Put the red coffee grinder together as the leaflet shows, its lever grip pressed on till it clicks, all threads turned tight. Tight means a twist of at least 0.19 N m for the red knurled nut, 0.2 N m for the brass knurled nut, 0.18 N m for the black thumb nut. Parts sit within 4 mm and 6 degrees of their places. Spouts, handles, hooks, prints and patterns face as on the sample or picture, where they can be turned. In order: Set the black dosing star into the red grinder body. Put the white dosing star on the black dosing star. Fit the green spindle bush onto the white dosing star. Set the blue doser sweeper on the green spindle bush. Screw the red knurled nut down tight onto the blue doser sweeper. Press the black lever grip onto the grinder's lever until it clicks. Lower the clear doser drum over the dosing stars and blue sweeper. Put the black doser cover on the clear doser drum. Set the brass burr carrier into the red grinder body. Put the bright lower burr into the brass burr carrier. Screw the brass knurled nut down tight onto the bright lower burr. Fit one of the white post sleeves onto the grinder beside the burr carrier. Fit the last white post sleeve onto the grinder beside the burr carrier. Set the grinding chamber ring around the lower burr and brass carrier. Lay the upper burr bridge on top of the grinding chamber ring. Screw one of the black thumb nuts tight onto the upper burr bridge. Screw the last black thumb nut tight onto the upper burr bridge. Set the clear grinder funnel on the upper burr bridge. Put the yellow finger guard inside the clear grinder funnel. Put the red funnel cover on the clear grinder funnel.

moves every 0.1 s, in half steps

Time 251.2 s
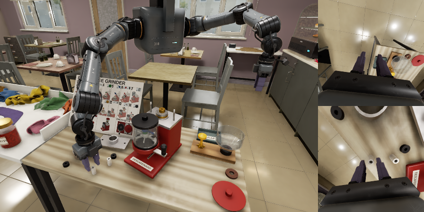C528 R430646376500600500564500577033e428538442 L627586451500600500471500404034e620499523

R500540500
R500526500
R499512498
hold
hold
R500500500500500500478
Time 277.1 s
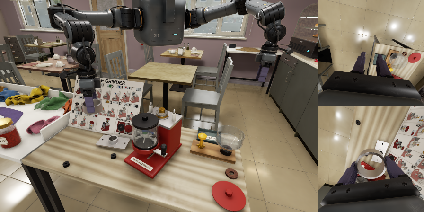C528 R429591407499600499477501597078e389506464 L627573451500600500471500404034e620487523

R607494515e544482458
R606494518e551478456
R607492515e561466454
R607494515e568468455
R607492515e570472458
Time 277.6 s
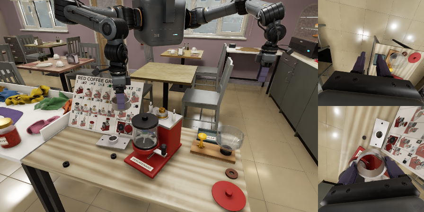C528 R462589412499600499477500597078e404499451 L627573451500600500471500404034e620487523

R605494517e577470461
R604494515e579476464
R605494517500500500500e581486468
R605494517e586490472
R599498515
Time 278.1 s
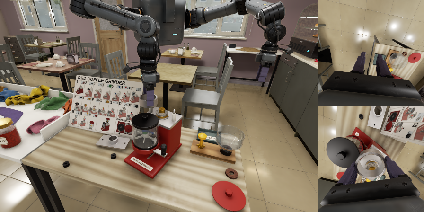C528 R491587417499600499478500597078e428493441 L627573451500600500471500404034e620487523

R578516512
R552536507
R525536503
R507526500
hold
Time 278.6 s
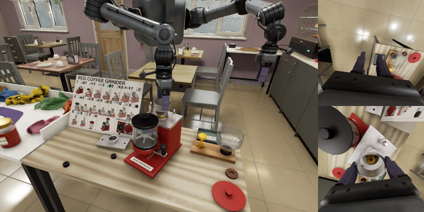C528 R504594418499600500478500597078e440497438 L627573451500600500471500404034e620487523

R497502499
hold
hold
R500500500
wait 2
R500506500
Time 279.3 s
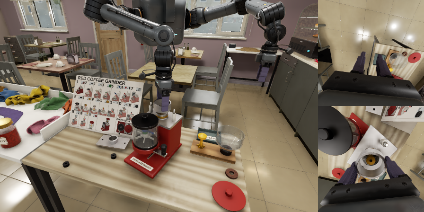C528 R504595418499600499477500597078e440497438 L627573451500600500471500404034e620487523

R499516498
R497526499
R498530501
R500524500
R500516500
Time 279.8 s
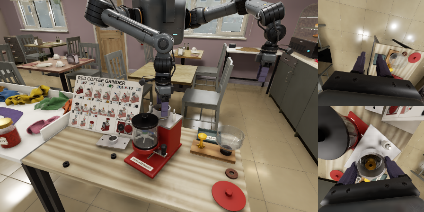C528 R503601418499600500477500597078e440501438 L627573451500600500471500404034e620487523

R500508500
hold
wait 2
R500500500
R500506500
R500510500
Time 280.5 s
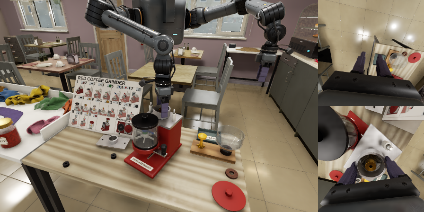C528 R503603418499600499477500597078e441502437 L627573451500600500471500404034e620487523

R500510500
R500508500500500500512
hold
hold
hold
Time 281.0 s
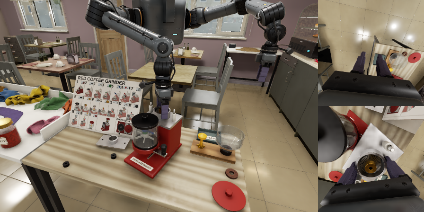C528 R503604418499600499477500597079e441503437 L627573451500600500471500404034e620487523

hold
hold
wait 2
R500488500
R500474500500500500476e501480502
R497452499500498500500
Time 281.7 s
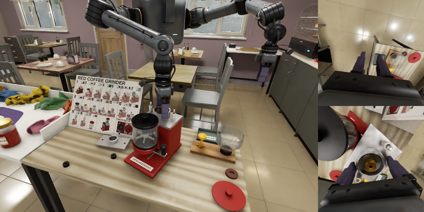C528 R503602418499600499478500597090e441501438 L627573451500600500471500404034e620487523

R490436499
R459442502500496500500 L500500500
R429460507500492500500
R410488507500492500500
R404510506500492500500
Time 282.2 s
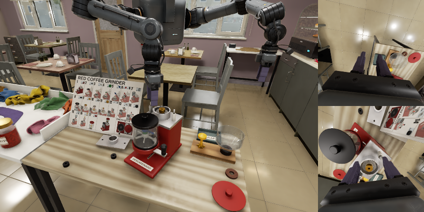C528 R492589419499600499473501596066e425495442 L627573451500600500471500404034e620487523

R403518507501492502500e416506532
R403518507501492502500
R404520509500492500500
R404522509500494500500
R405528508500494500500
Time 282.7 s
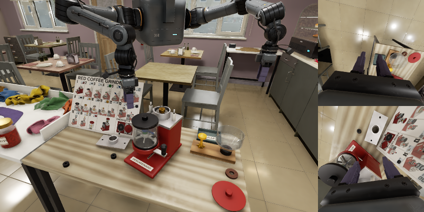C528 R462595422499600499465501594066e402500453 L627573451500600500471500404034e620487523

R409536505500492500500
R421552505500492500500
R434568504500492500500
R453582504501492502500
R469590503500492500500e502532499 Le499500498
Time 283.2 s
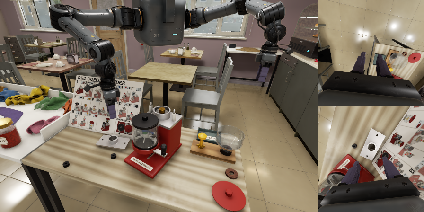C528 R442611423499600500458500591066e391507462 L627573451500600500471500404034e620487523

R484594501500494500500
R493592500500494500500
R502580499499494498500e525528480
R502564499499496498500e521526484
R500542500e514522491
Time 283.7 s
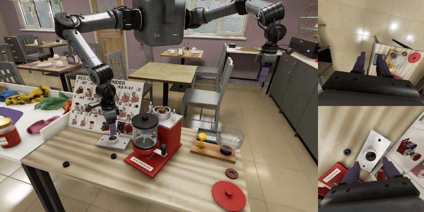C528 R440633423500600500453500588066e396515457 L627573451500600500471500404034e620487523

R500524500e508512495
R500512500
hold
hold
hold
hold
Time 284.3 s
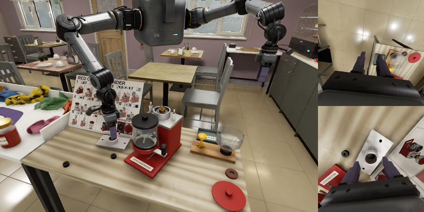C528 R440638423500600500453500588066e398517456 L627573451500600500471500404034e620487523

R500510500
R500524500
R500540500
R502548499
R502540499
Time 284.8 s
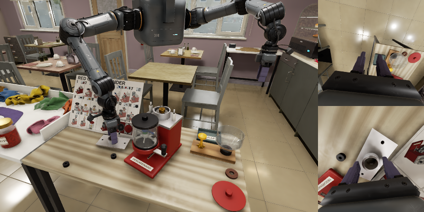C528 R440646423500600500453500588066e401521454 L627573451500600500471500404034e620487523

R500526500
R498512501
hold
hold
R500500500500500500474
hold
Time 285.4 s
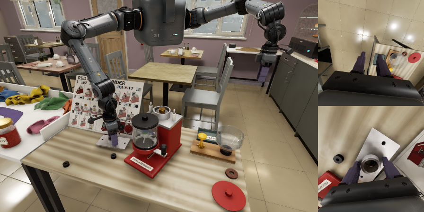C528 R440650423500600500453500588066e403522453 L627573451500600500471500404034e620487523

hold
hold
hold
hold
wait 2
R500488500
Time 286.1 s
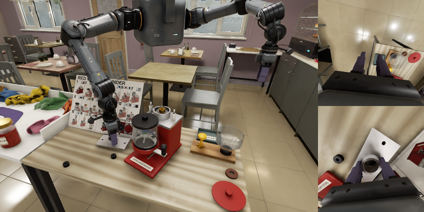C528 R440650424500600500453500588051e403522453 L627573451500600500471500404034e620487523

R502474499
R500450496500502500500
R498424497500506500500
R499408498500508500500
R502402499500510500500
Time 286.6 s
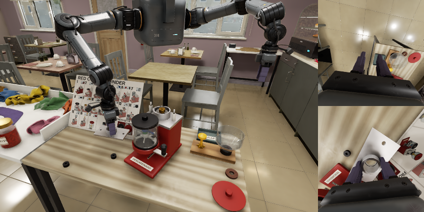C528 R440631423500600500457500590051e395516458 L627573451500600500471500404034e620487523

R502400499500510500500
R502398499500510500500
R506398498500510500500
R513400499500510500500e488476510
R528406496500510500500e501478497
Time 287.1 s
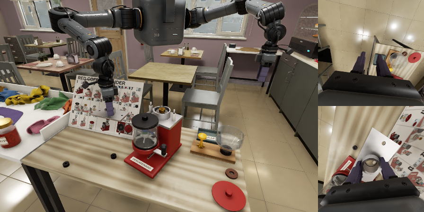C528 R442604423500600499466501594051e388509465 L627573451500600500471500404034e620486523

R546414495500510500500e517478482 Le500502500
R568428495502510499500
R583442493500510500500e551474454
R592460492500508500500e566460447
R597472493500508500500e577448446
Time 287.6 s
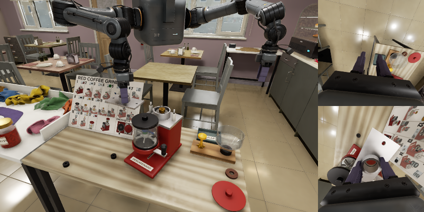C528 R463588422500600500475500597051e399502455 L627573451500600500471500404034e620487523

R597476493500510500500e585448451
R596476491500510500500e582464458
R597478493500510500500e584466464
R597480493500510500500e590462470
R596480491500510500500e588472475
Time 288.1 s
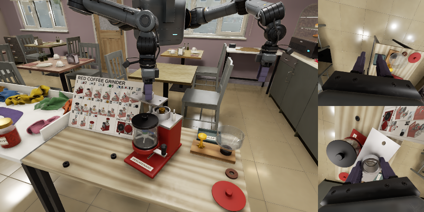C528 R490583419499600500485500599051e423490443 L627573451500600500471500404034e620487523

R592486492499508498500e584486480
R570508494499506498500e564500486
R543530497500506500500
R518532498
R504520500
